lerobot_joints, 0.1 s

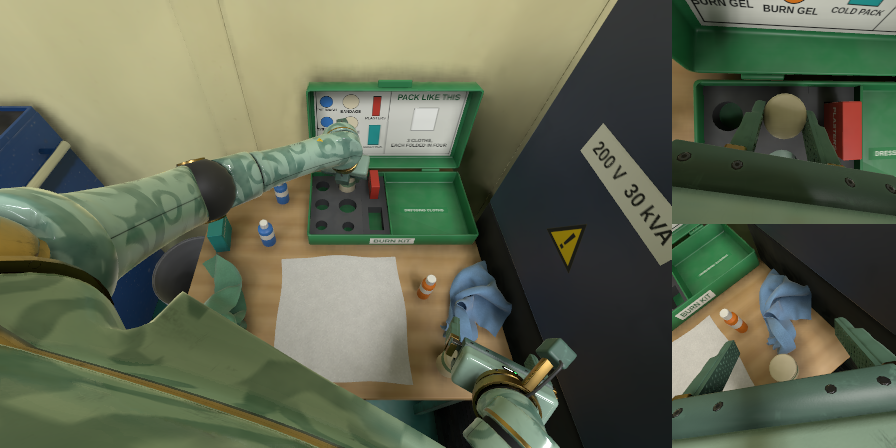R joints -15 14 -38 135 -6 -88 65, 336 -121 158, 74 -1 -67, -1 -100 0, 110. L joints 52 24 -57 55 49 -68 67, 631 287 70, 45 14 -88, 28 -96 0, 43. Torso joints 416. Base. Head 29 54. Camera 105 35 663, 51 28 -81, 48 -88 0
{"right_j1.pos": -14.7, "right_j2.pos": 13.6, "right_j3.pos": -38.2, "right_j4.pos": 134.6, "right_j5.pos": -5.5, "right_j6.pos": -87.9, "right_j7.pos": 64.6, "right_grip.pos": 100, "left_j1.pos": 51.6, "left_j2.pos": 24.3, "left_j3.pos": -56.6, "left_j4.pos": 55.1, "left_j5.pos": 49.5, "left_j6.pos": -67.8, "left_j7.pos": 66.5, "left_grip.pos": 39, "t1.pos": 416.2, "forward.pos": 0.0, "left.pos": 0.0, "turn_left.pos": 0.0, "pan.pos": 28.7, "tilt.pos": 54.3}

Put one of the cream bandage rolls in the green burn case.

{"right_j1.pos": -14.7, "right_j2.pos": 13.5, "right_j3.pos": -38.2, "right_j4.pos": 134.6, "right_j5.pos": -5.5, "right_j6.pos": -87.9, "right_j7.pos": 64.5, "right_grip.pos": 100, "left_j1.pos": 51.5, "left_j2.pos": 24.0, "left_j3.pos": -56.7, "left_j4.pos": 54.2, "left_j5.pos": 49.1, "left_j6.pos": -66.9, "left_j7.pos": 66.1, "left_grip.pos": 34, "t1.pos": 416.2, "forward.pos": 0.2, "left.pos": 0.0, "turn_left.pos": 0.0, "pan.pos": 28.5, "tilt.pos": 54.4}
